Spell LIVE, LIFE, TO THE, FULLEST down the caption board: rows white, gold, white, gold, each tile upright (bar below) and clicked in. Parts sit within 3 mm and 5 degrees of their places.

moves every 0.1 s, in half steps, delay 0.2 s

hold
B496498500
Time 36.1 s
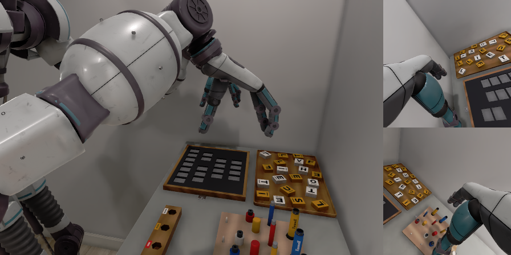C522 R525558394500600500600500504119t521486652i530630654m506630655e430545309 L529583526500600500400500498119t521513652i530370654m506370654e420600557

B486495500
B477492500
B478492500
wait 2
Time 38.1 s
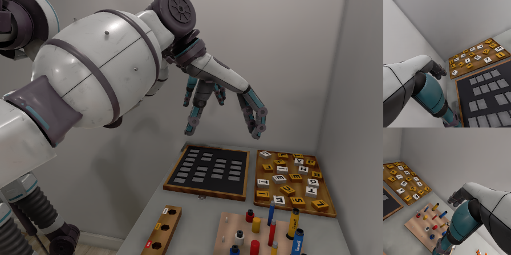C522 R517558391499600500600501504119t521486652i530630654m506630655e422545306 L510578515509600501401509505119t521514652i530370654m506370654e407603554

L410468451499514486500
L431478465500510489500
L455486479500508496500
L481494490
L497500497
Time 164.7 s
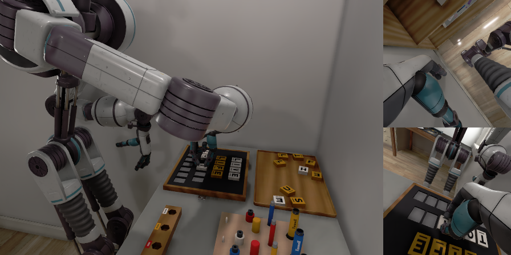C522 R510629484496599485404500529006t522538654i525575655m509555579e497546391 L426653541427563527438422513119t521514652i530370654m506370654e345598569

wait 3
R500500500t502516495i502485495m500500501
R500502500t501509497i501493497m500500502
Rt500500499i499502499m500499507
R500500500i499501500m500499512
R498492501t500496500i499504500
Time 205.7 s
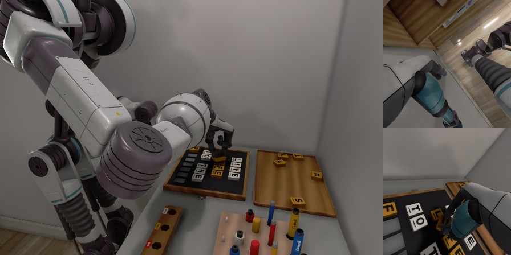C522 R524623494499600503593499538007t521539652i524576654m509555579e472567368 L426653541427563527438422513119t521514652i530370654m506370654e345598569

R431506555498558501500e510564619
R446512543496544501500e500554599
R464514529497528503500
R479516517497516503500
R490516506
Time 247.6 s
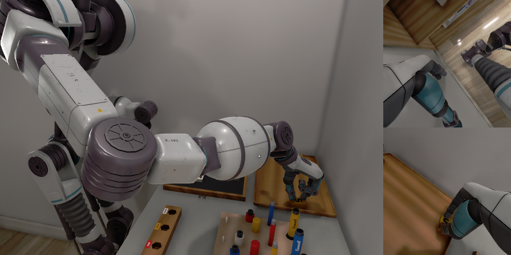C522 R585631432501600510600500496005t521539653i525575655m509554584e467559357 L426653541427563527438422513119t521514652i530370654m506370654e345598569

R500474500
R498468501m500501498
R485472506
R466480513500502500500e490492487
R445486524500504500500e480500482
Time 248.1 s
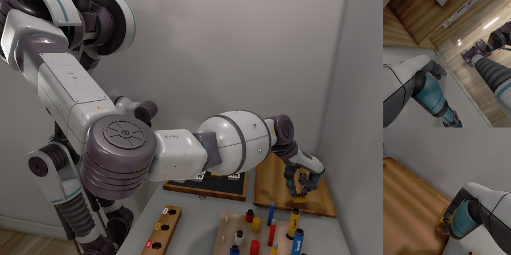C522 R585626432500600510600500496005t521539653i525575655m509555579e467558356 L427653541427563527438422513119t521514652i530370654m506370654e345598569

R423490534500506500500e471510481
R401498543501508502500e465518481
R390496547501510502500e461522483
R385498551503510501500e463526487
R385502551502510499500e467526491
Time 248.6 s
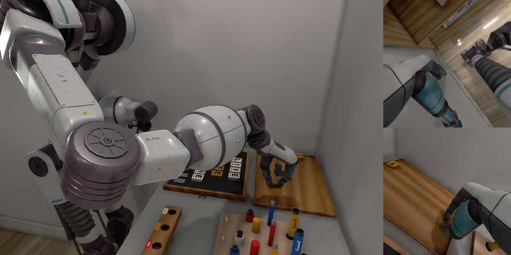C522 R565623441501599510600500491005t521539653i525575655m509555579e461559351 L426653541427563527438422513119t521514652i530370654m506370654e345598569

R385502551501510502500e471528498
R385500551501508502500e474532504
R385502551501508502500e476536509
R383504552501510502500e480538514
R385502551501510502500e482540520
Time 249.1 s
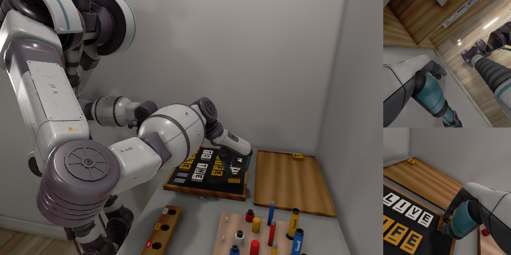C522 R534622454503599512598499482005t521539653i525575655m509555579e451567349 L426653541427563527438422513119t521514652i530370654m506370654e345598569

R387502550501510502500e482546526
R394502548501508502500e486548531
R403504544501506502500e489544532
R423508534499506503500e492538529
R444508526498506501500e493530526
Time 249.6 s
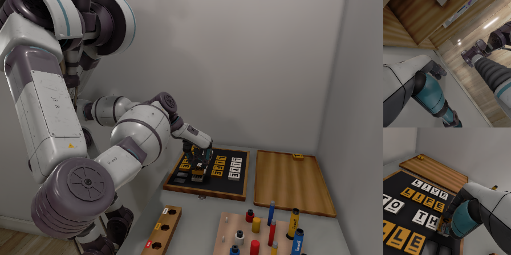C522 R504622467505599513596499473005t521539653i525575655m509555579e446578355 L426653541427563527438422513119t521514652i530370654m506370654e345598569

R463512516e494522517
R480514510
R490516506501500502500
R496514501
R500508500
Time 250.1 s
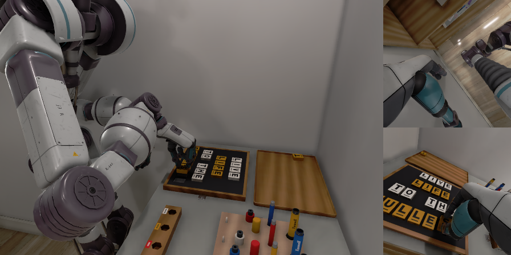C522 R492625473505599512595499470005t521539653i525575655m509555579e443585360 L426653541427563527438422513119t521514652i530370654m506370654e345598569

hold
hold
hold
R502502499
R502504499
R502506499
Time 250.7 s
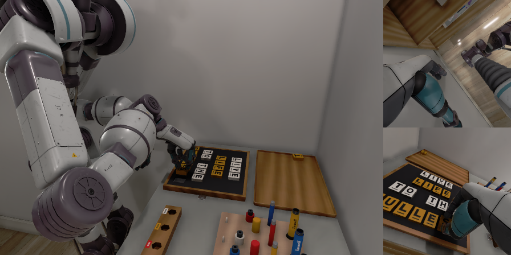C522 R492627473505599513595499470005t521539653i525575655m509555579e442586360 L426653541427563527438422513119t521514652i530370654m506370654e345598569

R500508500
R500510500
R500512500
R500516500
R500518500
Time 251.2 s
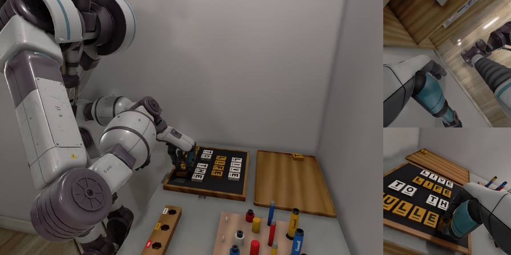C522 R493628473505599513595499470006t520539653i525575655m509555579e442586360 L426653541427563527438422513119t521514652i530370654m506370654e345598569

R500526500
R500530500e496504500
R500530500e497504499
hold
R500520500
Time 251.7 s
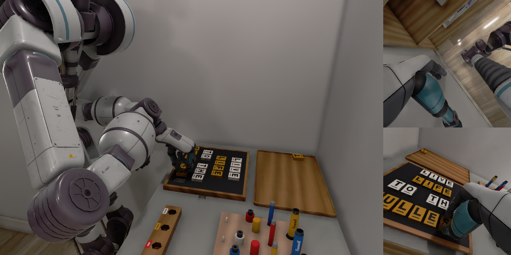C522 R493629473505599513595499470006t520538653i525574655m509555579e441586360 L426653541427563527438422513119t521514652i530370654m506370654e345598569

R500512500
R501504502
R501498502
hold
hold
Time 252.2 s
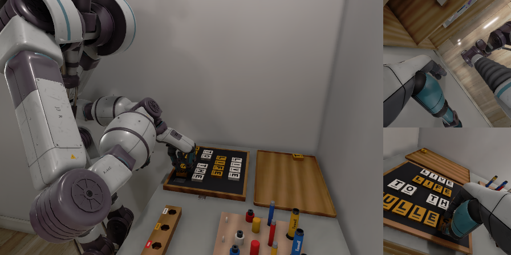C522 R493629473504599513595500470006t520538653i525574655m509555579e441587360 L426653541427563527438422513119t521514652i530370654m506370654e345598569

R500498500
hold
Rm500501500
Rt502513496i501489496m500500503
R500500500t501504499i499498499m500499508
Rt501498500i498505500m500499509
Rt501501500i499503500
R500492500t501497500i499506500
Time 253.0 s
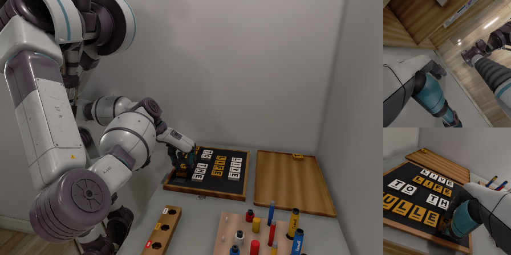C522 R493629473505599513595499470006t520538653i524575655m509555583e441587360 L427653541427563527438422513119t521514652i530370654m506370654e345598569

R503484501t501497500m500500503
R515482505e519492505
R531484509t500499500m499500503e530490510
R558488516500498500500m499500502e541490518
R578492525498496501500m500500502e549492526
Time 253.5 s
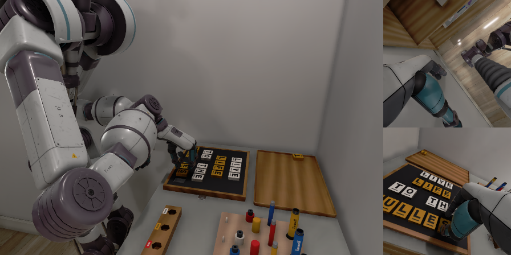C522 R494626473505599513595499470012t521535653i523581655m509554591e443586361 L426653541427563527438422513119t521514652i530370654m506370654e345598569

R600494530498494501500e559488535
R612496534500494500500e562484538
R616500534500494500500e561486541
R619500535500494500500e560484545
R619500535499496498500e559482548
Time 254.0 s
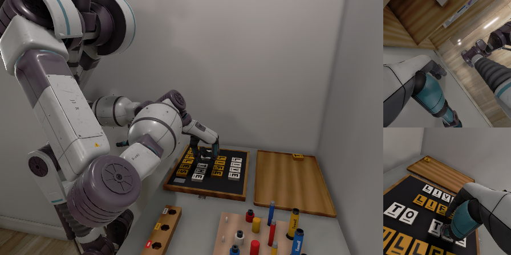C522 R516624480503599512596500474012t521535653i523581655m509554593e457583369 L426653541427563527438422513119t521514652i530370654m506370654e345598569

R616500534499496498500e557482549
R616500534499494498500e554482550
R617500536501494497500e553480553
R617500536501494497500e552478557
R618502534499494498500e552478561
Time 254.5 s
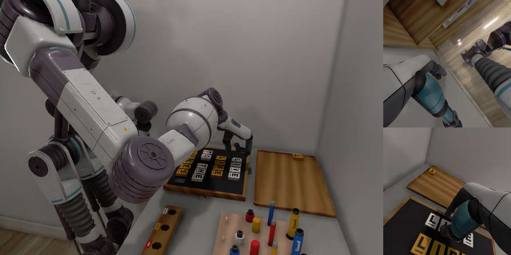C522 R548624489502599510598500479012t521535653i523581655m509554593e474578382 L426653541427563527438422513119t521514652i530370654m506370654e345598569

R618502534499494498500e551476566
R619500535e548474569
R619500535501496497500e546472574
R614502535499494498500e544468580
R607502532499494498500e539468579
